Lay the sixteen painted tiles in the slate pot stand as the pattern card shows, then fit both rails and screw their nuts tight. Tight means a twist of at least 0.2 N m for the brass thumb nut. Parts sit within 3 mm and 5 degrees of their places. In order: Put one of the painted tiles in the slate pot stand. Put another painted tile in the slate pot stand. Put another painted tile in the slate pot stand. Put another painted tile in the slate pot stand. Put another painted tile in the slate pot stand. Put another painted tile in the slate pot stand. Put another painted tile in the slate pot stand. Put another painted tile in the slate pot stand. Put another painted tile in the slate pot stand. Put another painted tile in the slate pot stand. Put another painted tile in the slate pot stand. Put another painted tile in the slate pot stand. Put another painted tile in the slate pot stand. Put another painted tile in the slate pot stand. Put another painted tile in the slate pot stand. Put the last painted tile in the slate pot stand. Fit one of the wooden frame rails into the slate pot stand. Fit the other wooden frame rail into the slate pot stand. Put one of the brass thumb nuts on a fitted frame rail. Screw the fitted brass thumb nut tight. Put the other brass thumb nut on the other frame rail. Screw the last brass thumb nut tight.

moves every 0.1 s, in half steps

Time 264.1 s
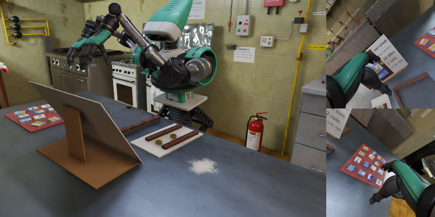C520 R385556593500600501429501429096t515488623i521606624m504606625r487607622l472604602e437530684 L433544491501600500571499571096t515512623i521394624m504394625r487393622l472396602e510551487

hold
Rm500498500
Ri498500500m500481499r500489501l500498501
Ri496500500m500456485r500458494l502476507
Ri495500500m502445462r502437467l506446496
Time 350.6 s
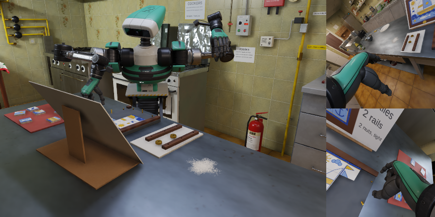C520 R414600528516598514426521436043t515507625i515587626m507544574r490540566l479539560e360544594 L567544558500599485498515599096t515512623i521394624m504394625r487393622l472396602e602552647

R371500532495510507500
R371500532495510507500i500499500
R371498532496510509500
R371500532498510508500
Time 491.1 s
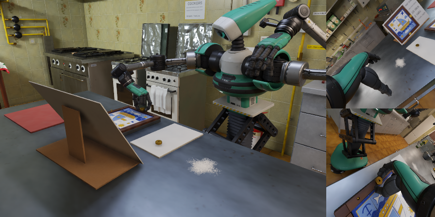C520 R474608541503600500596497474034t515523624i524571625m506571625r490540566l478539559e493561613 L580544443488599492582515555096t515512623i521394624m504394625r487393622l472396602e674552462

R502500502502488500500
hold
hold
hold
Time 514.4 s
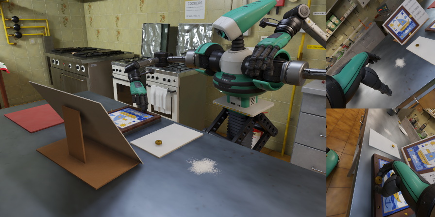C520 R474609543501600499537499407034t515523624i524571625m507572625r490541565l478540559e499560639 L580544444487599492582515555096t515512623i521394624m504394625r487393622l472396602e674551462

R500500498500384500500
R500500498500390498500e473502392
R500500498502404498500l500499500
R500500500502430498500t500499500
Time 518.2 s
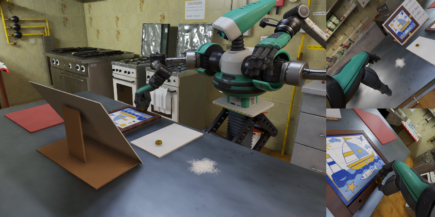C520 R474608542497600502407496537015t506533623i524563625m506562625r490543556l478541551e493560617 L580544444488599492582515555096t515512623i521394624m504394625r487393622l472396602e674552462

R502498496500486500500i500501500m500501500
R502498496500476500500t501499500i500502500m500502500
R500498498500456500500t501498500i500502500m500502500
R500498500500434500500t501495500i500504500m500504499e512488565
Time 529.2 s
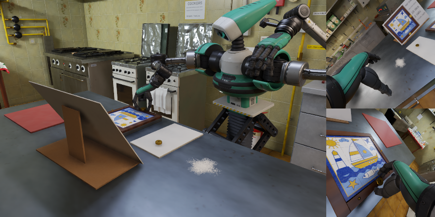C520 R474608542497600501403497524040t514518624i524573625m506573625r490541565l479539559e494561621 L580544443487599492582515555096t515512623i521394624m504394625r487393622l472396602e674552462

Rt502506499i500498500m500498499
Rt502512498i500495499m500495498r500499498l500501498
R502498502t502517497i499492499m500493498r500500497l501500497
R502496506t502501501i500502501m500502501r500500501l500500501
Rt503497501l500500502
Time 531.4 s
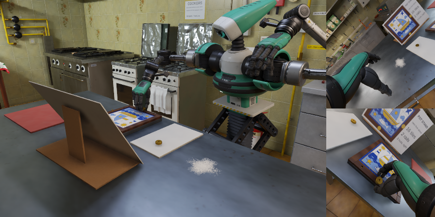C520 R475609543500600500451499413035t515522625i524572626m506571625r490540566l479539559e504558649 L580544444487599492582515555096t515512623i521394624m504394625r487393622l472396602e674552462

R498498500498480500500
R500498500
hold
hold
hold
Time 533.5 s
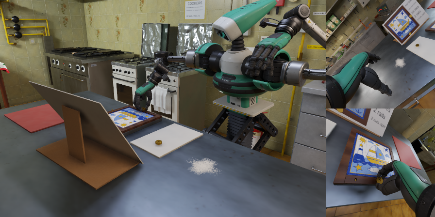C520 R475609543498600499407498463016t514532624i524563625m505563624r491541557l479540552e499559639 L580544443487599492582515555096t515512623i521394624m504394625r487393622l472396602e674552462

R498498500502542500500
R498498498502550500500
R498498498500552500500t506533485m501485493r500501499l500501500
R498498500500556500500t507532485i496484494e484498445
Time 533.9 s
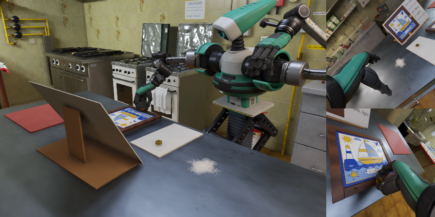C520 R475609543497600500400497502016t513532624i525562625m506564624r490542556l478542551e496560630 L580544443488599492582515555096t515512623i521394624m504394625r487393622l472396602e674552462

R498498500502558500500t508531486i496485494r500501499
R498498500502540500500m499485493
R500498502t512530487i497486495
Rt514531487i497487495m499484493
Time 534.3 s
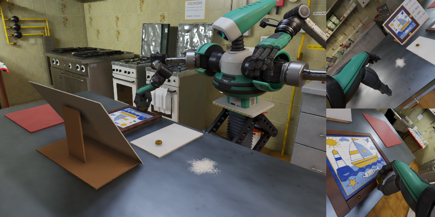C520 R475609543497600501403497524016t509532623i525561625m506564625r490543556l478542551e494560622 L580544443487599492582515555096t515512623i521394624m504394625r487393622l472396602e674552462

Rt515531487
Rt511524491i497489496m500488495
R500496502t503508498i499496499m499496499
R500496502500496498500t499500500i500501500m499500500
R500496502500486498500t500499500m499501500
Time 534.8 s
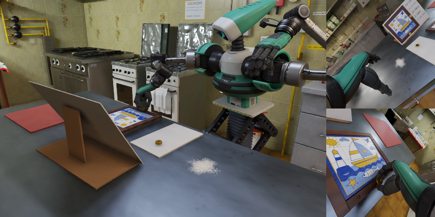C520 R475608543497600501403497523018t509530624i525562625m506565625r490543556l478542551e494560622 L580544443488599492582515555096t515512623i521394624m504394625r487393622l472396602e674552462

R500496502500474500500t500499500i500502500m500502500
R500496502500452500500t501498500i500502500m500502500
R502498502500430500500t501494500i500506500m500506500r500499501l500499501
R502500502500412500500t504492500i499507500m500506500r500497503l500500503e529490584
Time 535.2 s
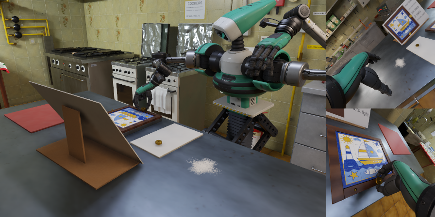C520 R475608543498600501401498489025t509527624i525565625m506568625r490542556l478542551e496560632 L580544443487599492582515555096t515512623i521394624m504394625r487393622l472396602e674552462

R502500502498402500500t504494500m501503500r500498506l500499504
R502500502498398500500t504498500r500499504l501497504
R500502504498400500500r500500503l501498505
R498498502498404500500r500500502
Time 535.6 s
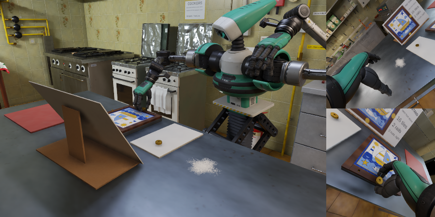C520 R475609543499600500433499425034t514522624i524571625m507571625r490540561l478539556e503559647 L580544444487599492582515555096t515512623i521394624m504394625r487393622l472396602e674552462

R498498500498408500500r500500502
R498500500496414500500r500500502l500500502
R498498500496422500500r500500502e493500487
R500498500498448500500r500500502
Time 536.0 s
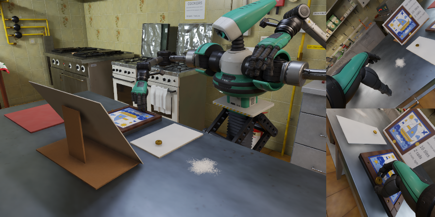C520 R475609543500600499484499401034t514522624i524571625m507571625r490540564l478539559e503559647 L580544443487599492582515555096t515512623i521394624m504394625r487393622l472396602e674552462

Rr500500502
hold
hold
R500502500500496498500t501501500i500499500m500499500
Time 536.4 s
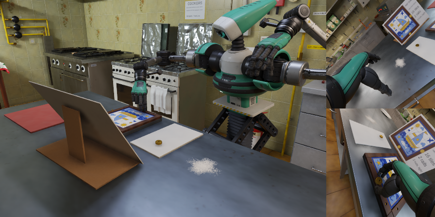C520 R475608543500600498500498400034t514522624i524571625m507571625r490540566l478539560e502559647 L580544443487599492582515555096t515512623i521394624m504394625r487393622l472396602e674551462

R498504500500494498500t501506500i500494500m500493500
R498502500500498498500t501511500i500489500m500489500
R500500500500508500500t500510500m500490500
R502500500500526500500t500503500i500495500m500495500
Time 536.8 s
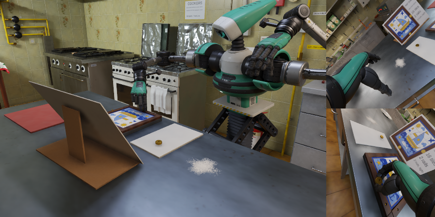C520 R475609543501600498500498400020t515528624i524564626m507563626r490540566l478539560e502559646 L580544443488599492582515555096t515512623i521394624m504394625r487393622l472396602e674551462

R504502502500544500500t501506498i499497499m499497498
R504502502502564500500t504522492i498491496m499490494r500500497l501500498
R502502500502580500500t506535485i497484494m499482491
R500502500500590500500t506535483i497483493m499479490r500500497l501500497
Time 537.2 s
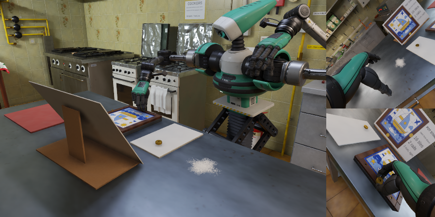C520 R475609543500600499457499410017t513531623i524561625m506564625r490540564l479539558e504559649 L580544443487599492582515555096t515512623i521394624m504394625r487393622l472396602e674551462

R500500500500592500500t508536483i496482493m499478490r500500497l501500497
R498500500500586500500m498477489r500500497e478496462
R496498502500574500500t514534484i496484494m497476488r500500497l500500498
R496498504502548500500t516533485i497486495m496477489r500500497l500500498
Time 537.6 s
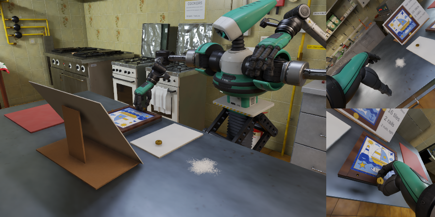C520 R475609543499600498413498451015t507532623i524559624m507565626r490540561l479539555e500558642 L580544443487599492582515555096t515512623i521394624m504394625r487393622l472396602e674551462

R496498504502520500500t517532486i497487495m498478490l500500498
Rt518530487i497489495m497479490r500501497l500501498
Rt518528489i496490496m495482492l500501498
Rt515523492i497492497m500484493
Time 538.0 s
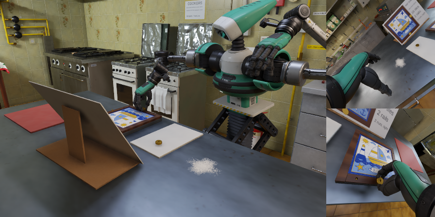C520 R475609542498600499409498458016t507531623i525559624m505566626r490540557l479540553e499559640 L580544443487599492582515555096t515512623i521394624m504394625r487393622l472396602e674551462

Rt507510498i499497499m500493498r500500501l500499500
R496498506500498500500t492500499i501500500m501500500r500499501l500499501
R496496506500488500500t492499499i501501500m500501500
R498498504500478498500t493499499i500501500m500502500
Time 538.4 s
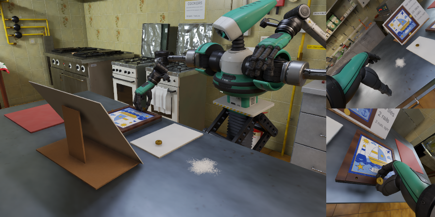C520 R475608543498600499411498455020t511529624i525561625m506566627r491540558l478539553e500559641 L580544443487599492582515555096t515512623i521394624m504394625r487393622l472396602e674551462

R498498504500458498500t496499499i500502499m500503499
R500500502500436500500t499496500i499504500m500505500r500500501l501500501
R500498502498444500500t504493501i500509500m500506499r500500502l500500503
R500496502498464500500t506494501i499510500m500503499r500501505
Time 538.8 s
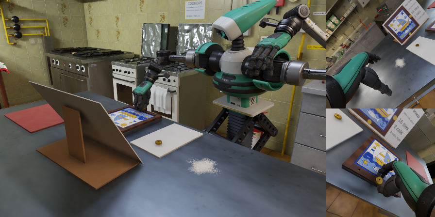C520 R475609543499600499433499426028t508526623i525566625m506571626r491540559l479539554e503559647 L580544444487599492582515555096t515512623i521394624m504394625r487393622l472396602e674551462

R500498500498458500500t506497501i499506500r500500505l500500502
R500500500498440500500t504499501m500499500r500500503l501500502
R498498500498452500500i499499500r500500502
R498498500498480500500r500500502l500500502
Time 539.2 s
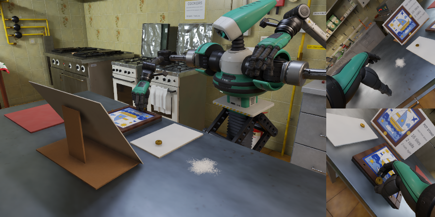C520 R475609543500600499461499408035t514522625i524572625m506572625r491540564l479539557e504559649 L580544443487599492582515555096t515512623i521394624m504394625r487393622l472396602e674551462

Rt501500500l500500502
Ri500500501
R500498500l500500502
Rl500500501
Rt500502500i500498500m500498500
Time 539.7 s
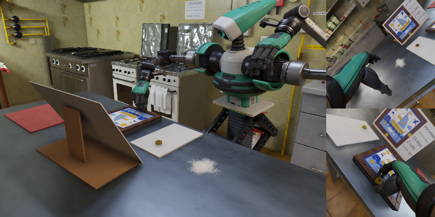C520 R475609543500600498463498407035t515522625i524572626m506572625r491540566l479539560e504559649 L580544443487599492582515555096t515512623i521394624m504394625r487393622l472396602e674551462

R500500500500504500500t500508500i500492500m500492500
R498500502500508500500t500512500i500488500m500488500
R500502502500510500500t501509498i499495499m500496499l500500499
R500500500500510500500t502521493i498490497m500491496r499501498l500500498
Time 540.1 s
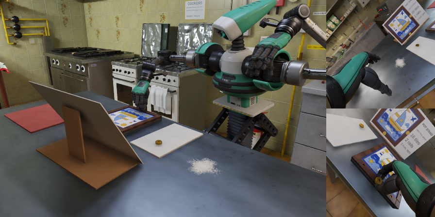C520 R475609543500600498457498410020t515529625i524565626m506564626r491540565l478539559e504559649 L580544443487599492582515555096t515512623i521394624m504394625r487393622l472396602e674551462

R502500500502524500500t504534485i497484493m500486492r500500497l501500497e496492494
R502500498500542500500t505537482i497481492m499483491
R500500498500558500500t505537482i497479492m499482491r500500497l501501497
R500498498500568500500t506533485i498482494m499484493r500500497
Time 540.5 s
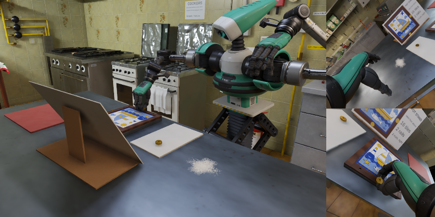C520 R475609543499600499430499429016t510532623i523562625m505563624r490540562l479540556e503558648 L581544444487599492582515555096t515512623i521394624m504394625r487393622l472396602e674551462

R498498500502572500500t509536483i497481493m500482492l500500498
R498498502502568500500i497483493r500500497l500500498
R498498502500546500500t514534485i496485494l500500498e484496467
R498498502500520500500t516531486m500484493r500501497l500501498
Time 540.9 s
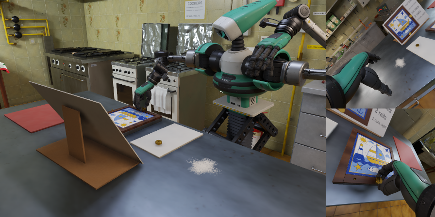C520 R474609544498600499407498462013t507533623i524562625m505560624r491540559l479540553e499559640 L580544443488599492582515555096t515512623i521394624m504394625r487393622l472396602e674551462

Rt516529487i497485494m500489495l500501498
Rt515528488m500490495
R502498498500502500500t515526489i498485494m500491496r499501499l500501499
R502498496500518500500
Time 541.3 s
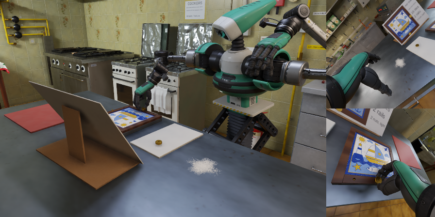C520 R474609544498600499406498465013t510533623i525563625m505559624r490541557l478541551e499558640 L580544444487599492582515555096t515512623i521394624m504394625r487393622l472396602e674551462

R502498494500538500500t515525490m500492497r499501499
R502498494500548500500i496484494m501493497r500502499
R502498494500550500500
R503498492500554500500t517524490m500496498e482498441
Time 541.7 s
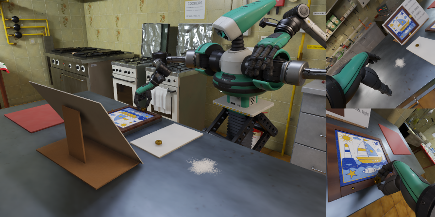C520 R474609545498600500400498500011t509535623i525563625m506557623r490543556l478542551e496559632 L580544444488599491582515555096t515512623i521394624m504394625r487393622l472396602e674551462

R503498490500560500500e482498433
R503498490502544500500t518522491i496484494m500498499
Rt510519493i497488496m500497498
R501496492500504498500
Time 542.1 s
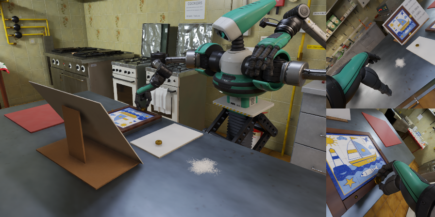C520 R475609544497600502403497524008t505537621i526563625m506557622r490543556l478542551e494559623 L580544444487599492582515555096t515512623i521394624m504394625r487393622l472396602e674552462

Rt512520493i496486496m500493498
Rm500494498
Rt512513496i497490497m500498499r500500501l500500501
R503498492500500500500t510498501i499500499m501507501r500499504
Rt508486503i500508500m501515502r500499506l501498504
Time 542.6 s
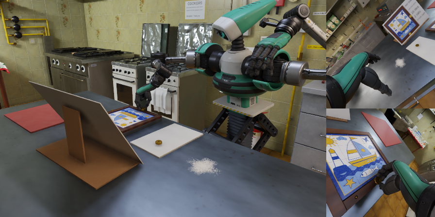C520 R475609544497600501403497524008t504537621i525563625m506558623r490543557l478542552e494559623 L580544444487599491582515555096t515512623i521394624m504394625r487393622l472396602e674552462

Rt508483503i500510500m501516502r500498508l501498507
Rt511484502i499509500
Rt506491501i498504500m500504501r500498503l500499504
Rt503498500r500500502
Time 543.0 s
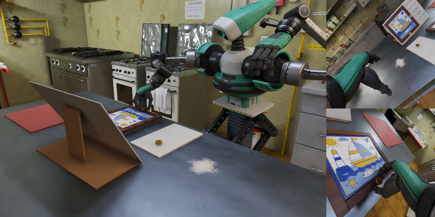C520 R475608543497600501403497524039t516519624i524574625m507574625r490540565l479539559e494559622 L580544443487599492582515555096t515512623i521394624m504394625r487393622l472396602e674552462

Rt500501500r500500501
Rt499502500i500499500m500499500
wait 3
R500498500t500501500m500499500
R498498500500496500500t500506499i500497500m500496499r500500499
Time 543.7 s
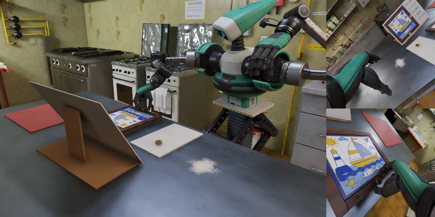C520 R475608543498600501403497524037t515521624i523573625m507573626r490540566l479539559e494559622 L580544443487599492582515555096t515512623i521394624m504394625r487393622l472396602e674552462

R498498500500486500500t501512498i500494499m500494498r500500497l501501498
R500498500500474500500t501516497i499492499m500492498
R500498502498452500500t499497501i500501501m500502501r500500501l500500501
R500500502498432500500t499492502i500504501
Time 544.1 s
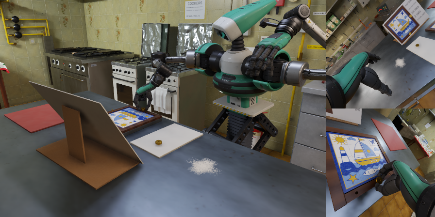C520 R475608543498600501400498503022t516529623i523566625m506566624r490540564l479539558e495559628 L580544443487599492582515555096t515512623i521394624m504394625r487393622l472396602e674552462

R500500504500422500500t499491501m500505501e525494576
R500500502500418500500t500496500
R500498502498418500500
R500498502498420500500t500501500
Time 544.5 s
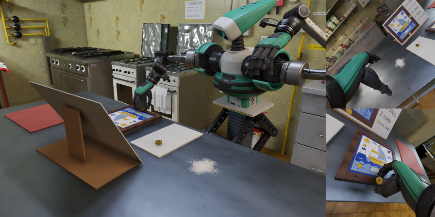C520 R475608543499600500415499447035t515521624i523571626m507571625r490540566l478539560e500558642 L580544444487599492582515555096t515512623i521394624m504394625r487393622l472396602e674552462

R500498502498420500500
R500500502498420500500
R498500502496422500500
R498498502496430500500e504496506
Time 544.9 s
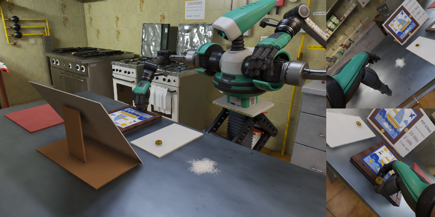C520 R475609543500600499459499409034t515522625i523571626m506571625r490540566l478539560e504559649 L580544444487599492582515555096t515512623i521394624m504394625r487393622l472396602e674552462

R498498502498456500500
hold
hold
R500500500
hold
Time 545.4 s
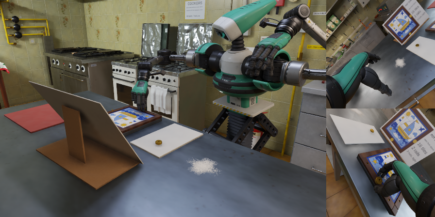C520 R475608544500600498478498403034t515522625i523571626m506571625r490540566l478539560e504558649 L580544443487599492582515555096t515512623i521394624m504394625r487393622l472396602e674552462

hold
R500502498t500503500i500497500m500497500
R500504498500502500500t500509500i500491500m500492500
R500502498500506500500t500507500i501493500m500494500
R500500500500510500500t501511497i500494498m500495498r500500499l500500499
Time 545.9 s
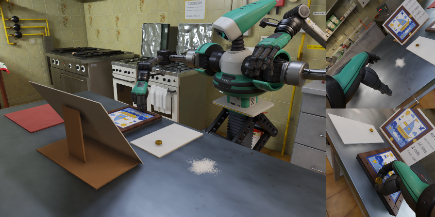C520 R474609543500600498476498403023t515528625i524566626m506565625r490540566l478539560e503558648 L580544443487599492582515555096t515512623i521394624m504394625r487393622l472396602e674552462

R502500500500524498500t502523492i499489496m499491496r500500497l501500497
R504500500500542498500t504535484i497482493m499486493
R504498498502564500500t505536483i497480493m499485493r500500497l501501497
R502498496502580500500t507535484i497480493m499484493r500500497l501500497
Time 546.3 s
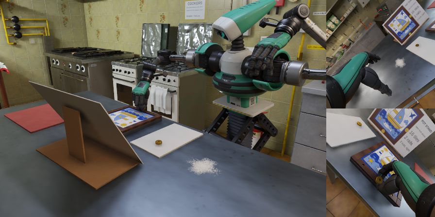C520 R475609544500600499448499415016t511533623i524564625m506563624r490540563l479539557e504558649 L580544444488599492582515555096t515512623i521394624m504394625r487393622l472396602e674552462

R500498496500580502500m500484493l500500498
R500496496500568502500t513534484m500484493r500500497l500500498e480496465
R498496498500542502500t516534483m500483492r500500497l500500498
Rt519534484i497485494l500501498
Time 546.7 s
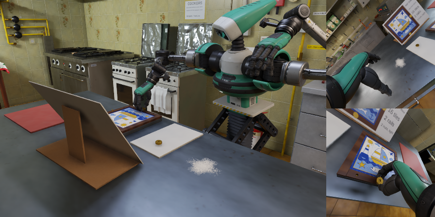C520 R475609543498600499415498448015t505532622i524560624m507564624r490540559l479539554e500558643 L580544443487599492582515555096t515512623i521394624m504394625r487393622l472396602e674552462

hold
Rt520533485i497487495r499501498l500501498
Rt515525491i497490496m498487494r500501499
Rt505509498i499497499m499495498l501500500
R498496502t499500500i500501500m500501500r500499501l500499501
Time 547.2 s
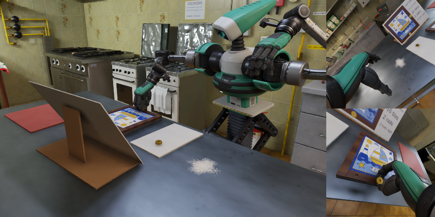C520 R475609543498600499414498448016t506531623i525561624m507564624r491541557l479540552e500558642 L580544443487599492582515555096t515512623i521394624m504394625r487393622l472396602e674552462

R498496502t499499500i500501500r500499501
Rt500499500i500502500m500502500l500500501
R500496500t500499499i500502500m500503500
Rt502494500i500506500m500506500r500500501l500500501
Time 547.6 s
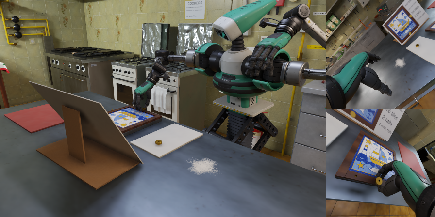C520 R474608543498600499414498449022t505529623i525564625m507567625r490540558l479540553e500558642 L580544444487599492582515555096t515512623i521394624m504394625r487393622l472396602e674552462

R502496500t506487500i499512500m500511500r500500502l501499502
R502492500t508489501m499508500r500501505l501498503
R500484500t507494501i499506501m499504501r500500504l500499505
R500476500r500499503l500501503
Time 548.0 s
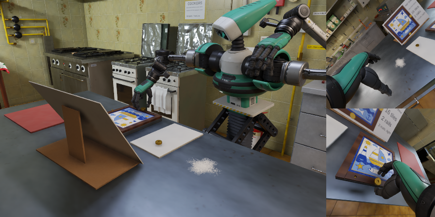C520 R474606543498600499414498449043t513518624i524575625m506576625r491540563l479538557e500557642 L580544443487599492582515555096t515512623i521394624m504394625r487393622l472396602e674552462

R502464498r500500502l500501503
R505454490i499500500r500500502
R512458469
R522468443500498498500r499500502
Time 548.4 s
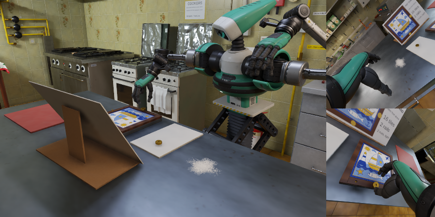C520 R476597538498600499414498449042t514518624i523575626m506576626r491540565l479539559e499555639 L580544444487599491582515555096t515512623i521394624m504394625r487393622l472396602e674552462

R532484418e471486418
R537494400500498500500t501500501e473486400
R539500394500496502500e479490392
R539500394t501500500
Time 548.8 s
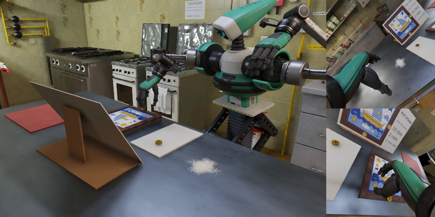C520 R484596517498600499415498447043t515518625i523575626m506576626r490540566l479539559e494553619 L580544443488599492582515555096t515512623i521394624m504394625r487393622l472396602e674551462

R539500400
R534498410500498500500
R524498433
R517500459
